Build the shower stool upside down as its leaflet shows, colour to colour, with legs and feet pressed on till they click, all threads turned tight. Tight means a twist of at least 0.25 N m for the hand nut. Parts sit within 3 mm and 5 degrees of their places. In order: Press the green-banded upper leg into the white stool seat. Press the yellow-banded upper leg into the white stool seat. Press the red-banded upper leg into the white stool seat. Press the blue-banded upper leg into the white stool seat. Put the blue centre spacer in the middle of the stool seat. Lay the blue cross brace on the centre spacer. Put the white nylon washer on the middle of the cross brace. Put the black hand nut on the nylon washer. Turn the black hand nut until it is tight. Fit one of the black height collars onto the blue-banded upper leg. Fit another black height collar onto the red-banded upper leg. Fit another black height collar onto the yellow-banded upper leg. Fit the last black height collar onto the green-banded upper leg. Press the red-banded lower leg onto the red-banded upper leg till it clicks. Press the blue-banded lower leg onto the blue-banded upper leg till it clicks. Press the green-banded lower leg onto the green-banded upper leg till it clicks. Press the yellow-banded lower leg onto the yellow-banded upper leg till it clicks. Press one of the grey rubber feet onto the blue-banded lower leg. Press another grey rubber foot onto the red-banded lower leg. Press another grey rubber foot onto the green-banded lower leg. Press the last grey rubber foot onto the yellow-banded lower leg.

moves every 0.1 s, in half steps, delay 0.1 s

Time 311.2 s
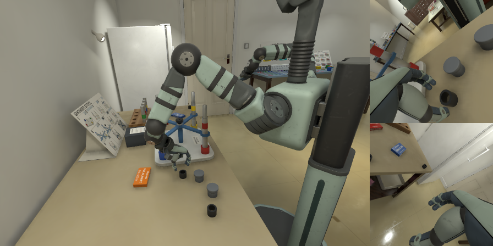C523 R588576553500600500451500587064t512500605i520577605m505577606r491534555e663515518 L492619409501600500421501439046t512490604i520432605m505431605r492466556e504512391

hold
hold
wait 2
L501498502
L499498503
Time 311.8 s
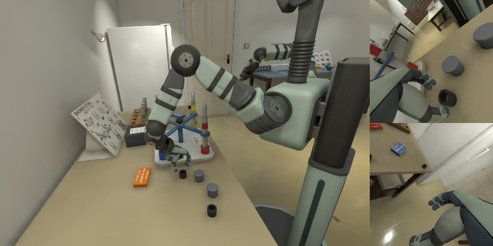C523 R588576553500600500451500587064t512500605i520577605m505577606r491534555e663515518 L492619409501600500421501439046t512490604i520432605m505431605r492466556e503513392

hold
hold
hold
L504516495499498503500
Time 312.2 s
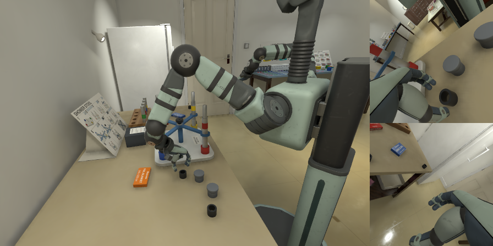C523 R588576553500600500451500587064t512500605i520577605m505577606r491534555e663515518 L492619409501600500421501439046t512490604i520432605m505431605r492466556e503513392

L507534493
L506540494
L502534496t500498500i500502500m500502500
L501520497500498500500t500494500i500505500m500505500
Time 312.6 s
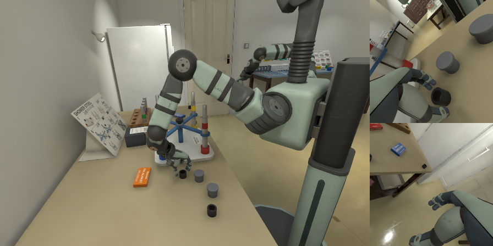C523 R588576553500600500451500587064t512500605i520577605m505577606r491534555e663515518 L492625408500600500421500439046t512490604i520432605m505431605r492466556e501516393

Lt500491500i500509500m500509500
Lt500489500i500510500m500510500
Lt500498500i500501500m500501500r500500499
Lt501494499i500503500m500503499r500500498
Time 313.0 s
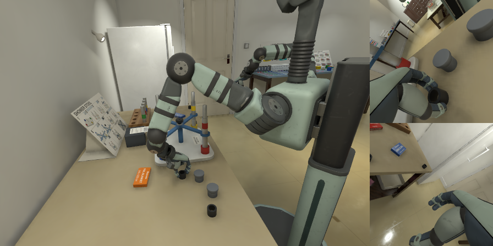C523 R588576553500600500451500587064t512500605i520577605m505577606r491534555e663515518 L492627408500600500422500438028t512481605i520441605m505440606r492466556e500518393

L502500499t501490498i499504499m500505498r500500497
Lt501489497i499506499m500507498
Lt501490498r500500498
Li500505499r500500498
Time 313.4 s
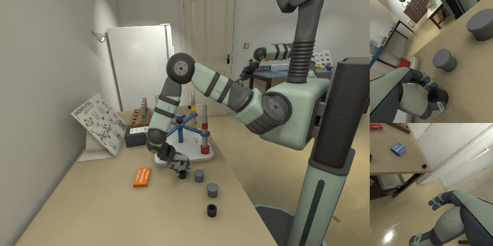C523 R588576553500600500451500587064t512500605i520577605m505577606r491534555e663515518 L492627408500600500422500438026t513479604i520441605m506440605r492466553e500518393

L502498499r500500498
L502490499t500490498r500500498
L502482499r500500498
L502482499
L502488499r500500498
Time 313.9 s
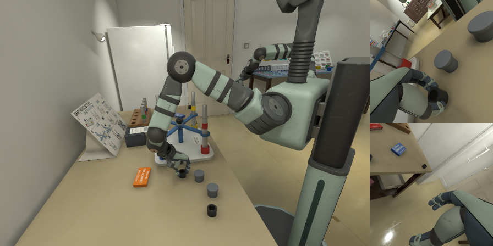C523 R588576553500600500451500587064t512500605i520577605m505577606r491534555e663515518 L492626408500600500422500438026t513479604i520442605m506441605r492466550e500517393

L500482500
L500472500
L502468499r500499499
L503472498
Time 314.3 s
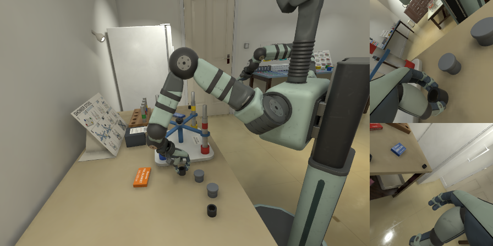C523 R588576553500600500451500587064t512500605i520577605m505577606r491534555e663515518 L492622408500600500422499438026t512479604i520442605m506441605r492466549e502514392

L502484499
hold
Lt501490498r500499499
hold
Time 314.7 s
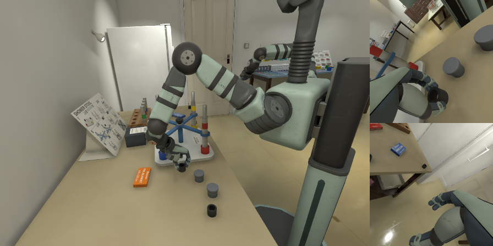C523 R588576553500600500451500587064t512500605i520577605m505577606r491534555e663515518 L493618408500600500422499438026t512479604i520442605m506441605r492465548e504511392

L502498499
R502492499e498492501 L503492498e498494497
R502480499e498480501 L502480499e499482498
R502466499e498468501 L502468499e499470498
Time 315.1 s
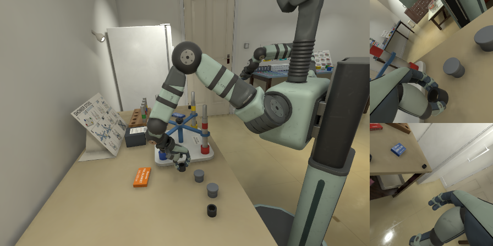C523 R588575553500600500451500587064t512500605i520577605m505577606r491534555e663515518 L493617408500600500422500438026t512479604i520442605m506441605r492464547e504511392

R502456499e497460499 L502456499e500460500
R502446499e497454499 L502446499e504452499
R502446499e497452499 L502446499e504452499
R503454498e497456499 L502454499e500458500
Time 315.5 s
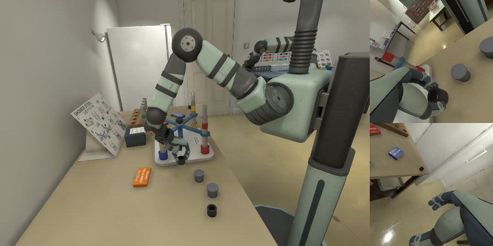C523 R588566553500600500451500587064t512500605i520577605m505577606r491534555e663507518 L493607408500600500422499438026t512479604i520442605m506441605r492464547e505502391

R502458499e497458499 L502458499e498460501
R502458499e497458499 L500458500e500460500
R502458499e498458501 L502458499e498460501
R502458499e497458502 L502458499e497460499
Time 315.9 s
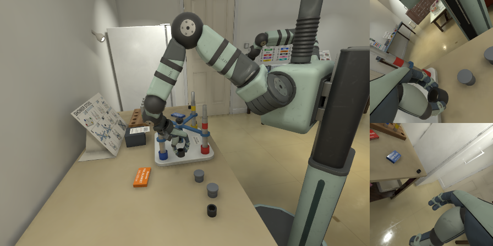C523 R588557553500600500451500587064t512500605i520577605m505577606r491534555e663498518 L492598408500600500422499438026t512479604i520442605m506441605r492464547e505493391

R502458499e497458502 L502458499e497460499
R502456499e497456502 L502456499e498460501
R502456496e498456501 L502456499e498460501
R501456497e498456501 L502456499e498458501
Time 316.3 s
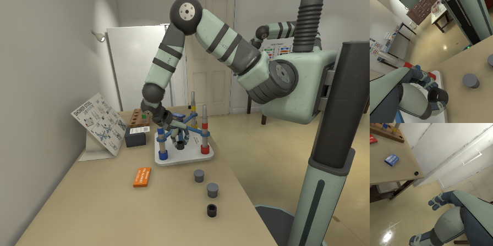C523 R588548553500600500451500587064t512500605i520577605m505577606r491534555e663489518 L493590408500600500422500438026t512479604i520442605m506441605r492464547e505484391

R502454499e498456501 L502454499e500458500
R502458499e498458501 L502458499e498460501
R502462499e497458502 L502462499e496462501
R502472499e496464505 L502472499e491470501
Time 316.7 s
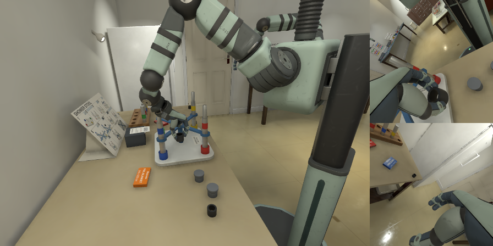C523 R588539553500600500451500587064t512500605i520577605m505577606r491534555e663480518 L493581408500600500422500438026t512479604i520442605m506441605r492464547e505475391

Le494484502
hold
R503500498 L501498497
hold
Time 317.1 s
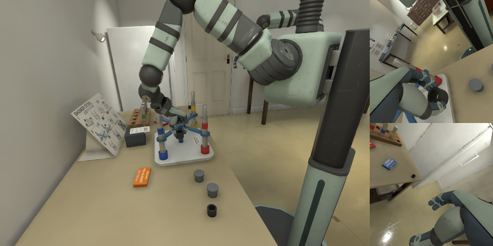C523 R588537553500600500451500587064t512500605i520577605m505577606r491534555e663476518 L493579408500600500422500438026t512479604i520442605m506441605r492464547e504472392

hold
L492482513500504500500
L478466529500510500500
L463452546501514502500
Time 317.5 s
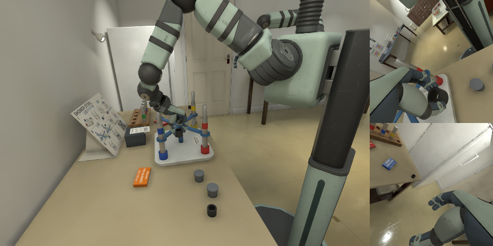C523 R588537553500600500451500587064t512500605i520577605m505577606r491534555e663476518 L491576410500600500420500439026t512479604i520442605m506441605r492464547e505471392

L457444555500514500500
L453436560502514499500
L451436561502516499500
L450436559500516500500
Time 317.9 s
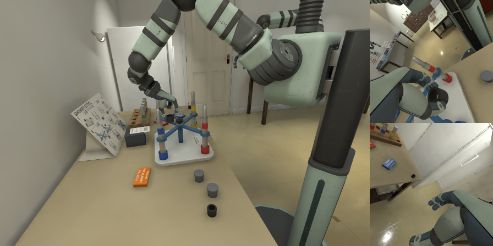C523 R588537553500600500451500587064t512500605i520577605m505577606r491534555e663476518 L482564422500600500415500448026t512479604i520442605m506441605r492464547e505470392

L451438561500516500500
L453448560501516502500
L457464555501516502500
L473494535
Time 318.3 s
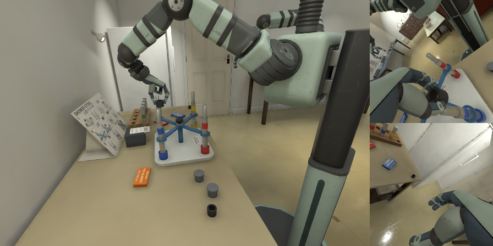C523 R588537553500600500451500587064t512500605i520577605m505577606r491534555e663476518 L471553434499600500409499459026t512479604i520442605m506441605r492464547e501475391

L488520515502504499500
L498520501
L503508498
hold
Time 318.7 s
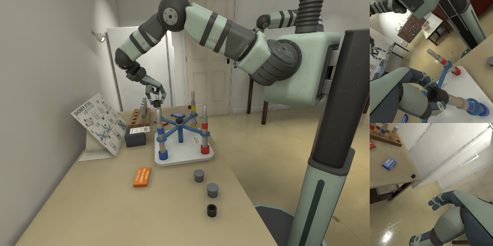C523 R588537553500600500451500587064t512500605i520577605m505577606r491534555e663476518 L468555438500600501408500462026t512479604i520442605m506441605r492464547e498482394

R502498499
hold
hold
L502502499
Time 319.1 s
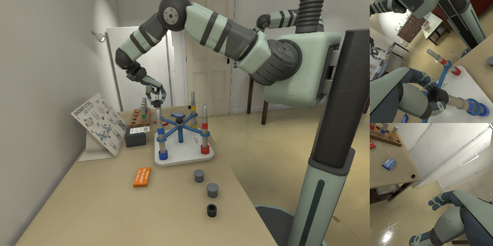C523 R588537553500600500451500587064t512500605i520577605m505577606r491534555e663476518 L469555438500600501408500462026t512479604i520442605m506441605r492464547e498481394

L502504499498500501500t502490498
L503508501
L504508502
L504510499
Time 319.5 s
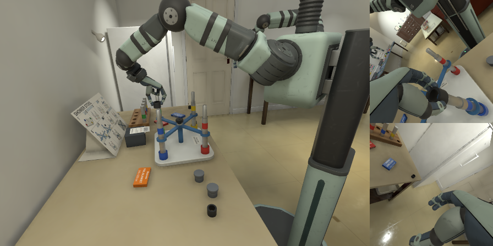C523 R588537553500600500451500587064t512500605i520577605m505577606r491534555e663476518 L469557438500600500408499462026t513479604i520442605m506441605r492464547e498482395

L503510498497500499500
L503510498
L502508499
L502508499
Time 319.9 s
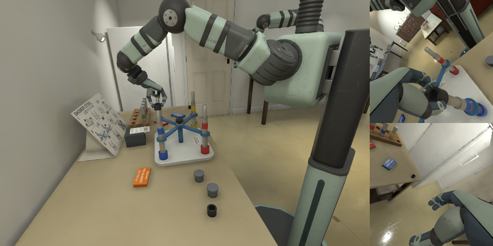C523 R588537553500600500451500587064t512500605i520577605m505577606r491534555e663476518 L469559438500600499408499462026t513479604i520442605m506441605r492464547e497483396

L502510499
L503508498
hold
hold
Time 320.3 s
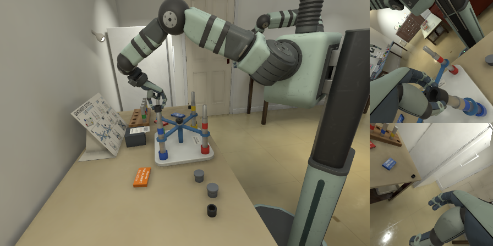C523 R588537553500600500451500587064t512500605i520577605m505577606r491534555e663476518 L469561438500600498408499462026t513479604i520442605m506441605r492464547e497484396

L502498499
hold
L502508499
L503526498503500501500t500490497
L503540498
L503548498
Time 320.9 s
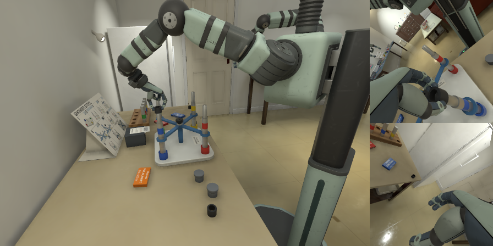C523 R588537553500600500451500587064t512500605i520577605m505577606r491534555e663476518 L469563438500600499408499462026t513479604i520442605m506441605r492464547e497485397

L502546499
L502540499
L503526498
L503512498
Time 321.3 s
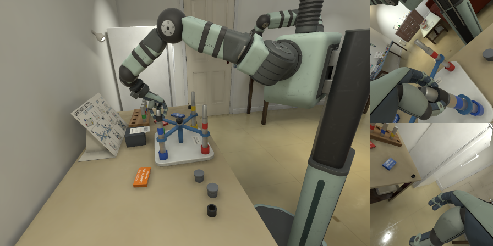C523 R588537553500600500451500587064t512500605i520577605m505577606r491534555e663476518 L469573438500600500408500462026t513479604i520442605m506441605r492464547e495489400

hold
hold
hold
Lt500495499i500502499m500503499
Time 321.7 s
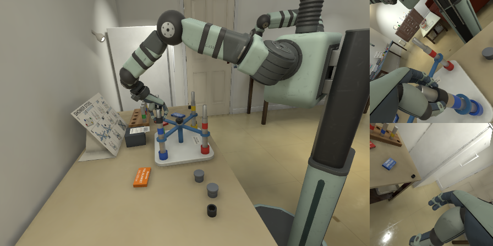C523 R588537553500600500451500587064t512500605i520577605m505577606r491534555e663476518 L469574438500600500408500462026t513479604i520442605m506441605r492464547e495490400

L502500499500498500500t501500500i500501500m500501500
Lt500501500i500499500m500499500
hold
Lt500501500i500498500m500498500
L501496497
L502488499t500505500i500495500m500495500
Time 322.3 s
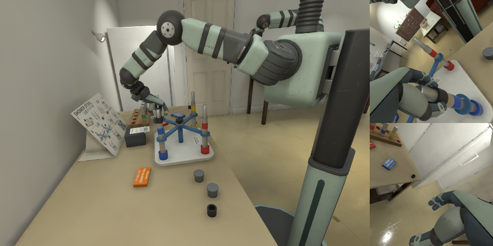C523 R588537553500600500451500587064t512500605i520577605m505577606r491534555e663476518 L469574438500600500408500461029t513481604i520441605m506439605r492464547e495490400

L502478499t500508500i500492500m500493500r500501504
L503466498500502500500r500502505
L503456498r500502506
L502452499r500501505
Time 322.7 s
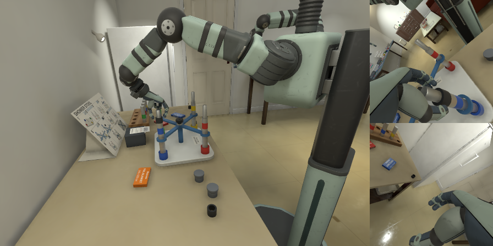C523 R588537553500600500451500587064t512500605i520577605m505577606r491534555e663476518 L469571438500600500408500461042t513488604i520433605m506433605r492465550e495488399

L502452499
L502456499
L503462498
L503468498
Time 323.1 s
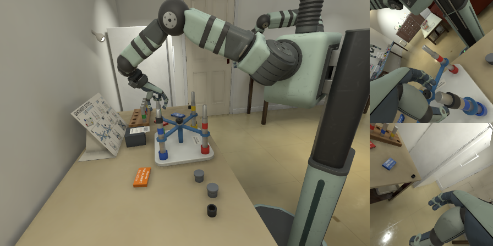C523 R588537553500600500451500587064t512500605i520577605m505577606r491534555e663476518 L469561438500600500408500462045t513489604i520432605m506432605r492466555e497484396

L502474499
L502484499
hold
hold
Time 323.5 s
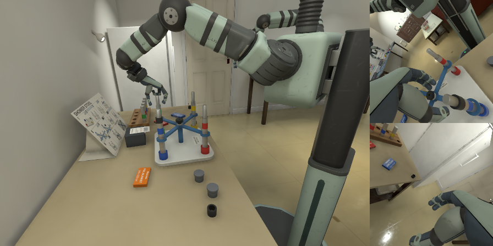C523 R588537553500600500451500587064t512500605i520577605m505577606r491534555e663476518 L469556438500600500408500462045t513490604i520432605m506432605r492466555e498482395

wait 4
L503500498
hold
L503498498
hold
hold
B500497505
B501492514
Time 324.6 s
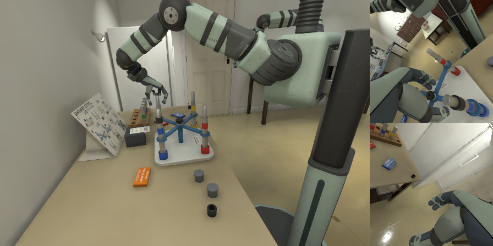C523 R588537553500600500451500587064t512500605i520577605m505577606r491534555e663476518 L469556438500600500408500462045t513490604i520432605m506432605r492466555e498481395

B502486524
B503480534
B503474544
B504469553
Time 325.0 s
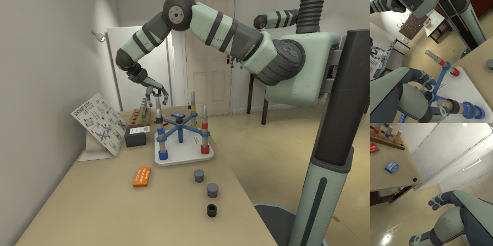C523 R582536555500600500446500584064t512500605i520577605m505577606r491534555e659476525 L471556433500600500410500456045t513490604i520432605m506432605r492466555e502481392

B505465560
B507461567
B508457573
B508454578
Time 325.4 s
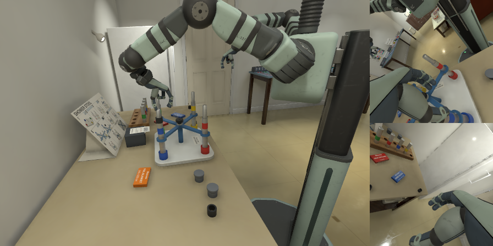C523 R567536560500600500433500574064t512500605i520577605m505577606r491534555e648476543 L478556420500600500419500442045t513490604i520432605m506432605r492466555e516481385

B508452581
B509451584
B509451585
B509451585
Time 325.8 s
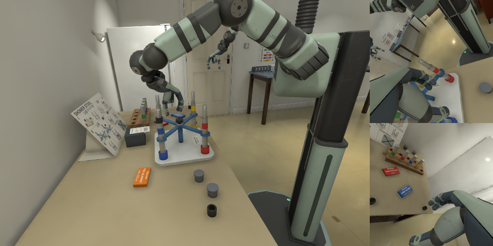C523 R545536562500600500417500556064t512500605i520577605m505577606r491534555e628475564 L490556406500600500435500424045t513490604i520432605m506432605r492466555e535481380

B508453582
B508455578
B507457574
B507459569
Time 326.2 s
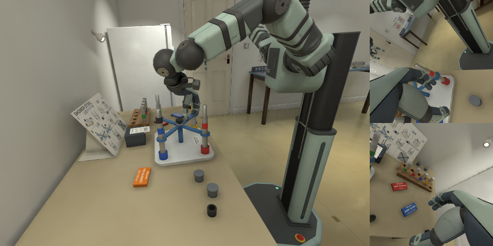C523 R522537558500600500406501535064t512500605i520577605m505577606r491534555e602475580 L506556394500600500454500411045t513490604i520432605m506432605r492466555e556481379

B506463563
B505468555
B504473546
B503479537
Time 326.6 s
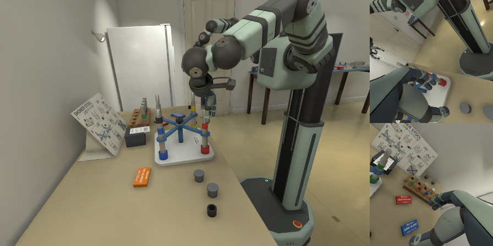C523 R505537552500600500401501517064t512500605i520577605m505577606r491534555e580475588 L521556388500600500472500404045t513490604i520432605m506432605r492466555e573481382

B502484528
B501490517
B500495508
hold
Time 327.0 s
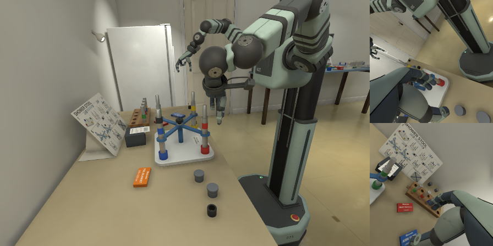C523 R498537548500600500400500509064t512500605i520577605m505577606r491534555e570475591 L527556386500600500480500402045t513490604i520432605m506432605r492466555e580481385

hold
hold
hold
hold
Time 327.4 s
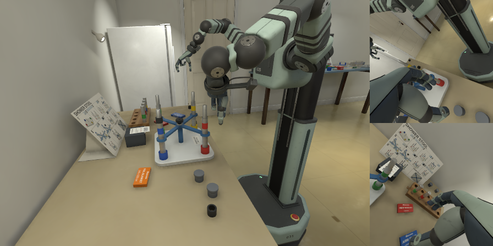C523 R498536548500600500400500508064t512500605i520577605m505577606r491534555e570476591 L528556385500600500480500402045t513490604i520432605m506432605r492466555e580481385

L498518494500492500500
L496540483500482500500
L491562472500472500500
L487574466500466500500
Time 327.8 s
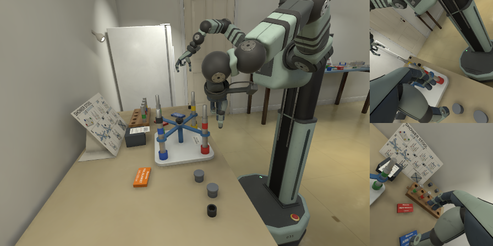C523 R498537548500600500400500508064t512500605i520577605m505577606r491534555e570476591 L527560384500600500486500401045t513490604i520432605m506432605r492466555e579484384

L487584463500462500500
L489584464498462501500
L487580466498462501500
L487582466499462503500
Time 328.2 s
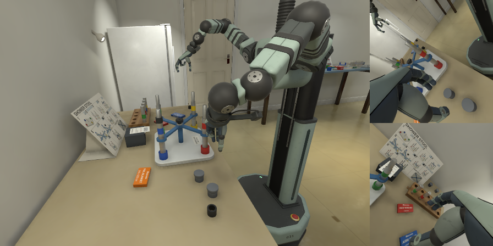C523 R498537548500600500400500508064t512500605i520577605m505577606r491534555e570476591 L524576376501600500512500401045t513490604i520432605m506432605r492466555e578495379

L487582466499462503500
L489584464500462500500
L486582464500462500500
L487582466498464501500
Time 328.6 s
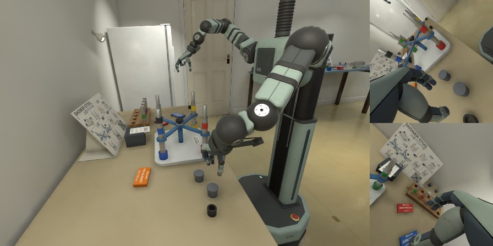C523 R498536548500600500400500508064t512500605i520577605m505577606r491534555e570476591 L521594369501600500538500408045t513490604i520432605m506432605r492466555e578509375

L489586469498468501500
L489584476499474503500
L495572484499482503500
L499552496498492501500
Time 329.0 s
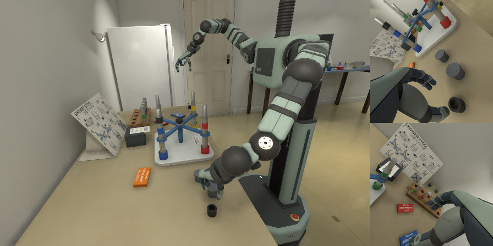C523 R498536548500600500400500508064t512500605i520577605m505577606r491534555e570476591 L518612362500600500558500419045t513490604i520432605m506432605r492466555e579527375

L501526502
L502508503500500500500
hold
hold
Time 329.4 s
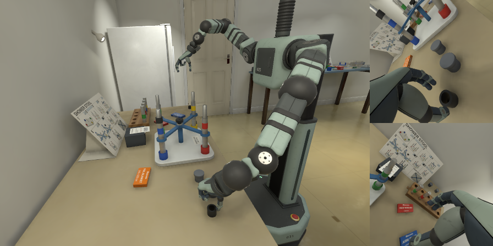C523 R498537548500600500400500508064t512500605i520577605m505577606r491534555e570476591 L518619361500600500561500421045t513490604i520432605m506432605r492466555e579536377

hold
hold
L502496503
hold
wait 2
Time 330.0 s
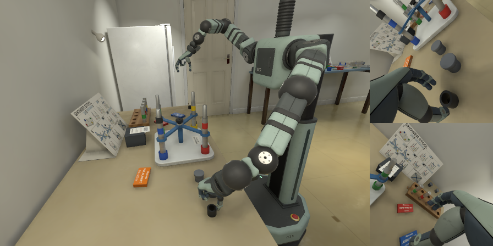C523 R498537548500600500400500508064t512500605i520577605m505577606r491534555e570476591 L518619361500600500561500421045t513490604i520432605m506432605r492466555e579536377

L507514500
L512530500
L510538501
L504532502498500501500t500498500i500502500m500501500
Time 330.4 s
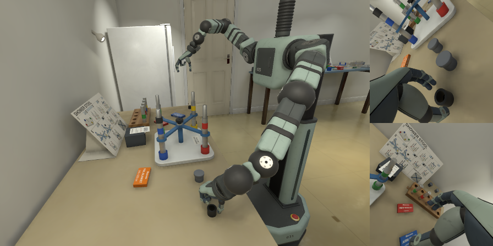C523 R498537548500600500400500508064t512500605i520577605m505577606r491534555e570476591 L519623361500600500561500421045t513490604i520432605m506432605r492466555e580540378

L504520502498498501500t500494500i500506500m500505500
Lt500491500i500509500m500508500
Lt500489500i500510500m500511500
L502498503t500499500i499500500m499500500
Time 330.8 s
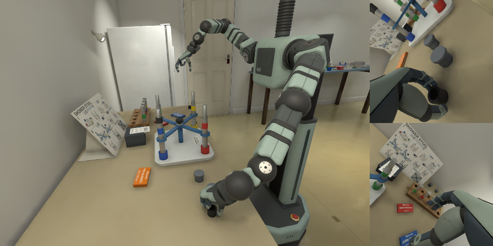C523 R498537548500600500400500508064t512500605i520577605m505577606r491534555e570476591 L519627361500600500562500422032t513483604i520439605m506438605r492466555e580546381

Lt500495500i499501500m499502500r500500499
Lt501491498i499503499m500503498r500500497
L502496503t501489498i500506499m500506498
Li500506499
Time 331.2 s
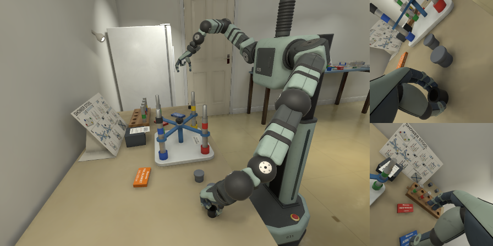C523 R498537548500600500400500508064t512500605i520577605m505577606r491534555e570476591 L519627361500600500562500422026t513479604i520441605m505440605r492466553e580546381

Lt500491498m500505499r500500498
L504496502r500500498
L504488502t500490498m500505499r500500498
L503482501t501490498r500500498
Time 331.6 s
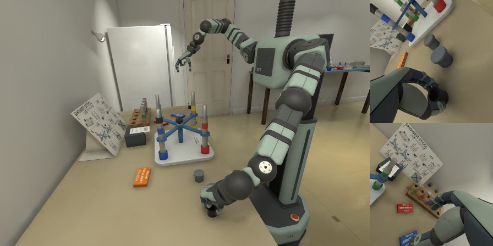C523 R498537548500600500400500508064t512500605i520577605m505577606r491534555e570476591 L519627361500600500562500422026t513479604i520442605m505440605r492466551e580545380

L503482501
L502482503500502500500r500499498
L502466511
L502444521500504500500
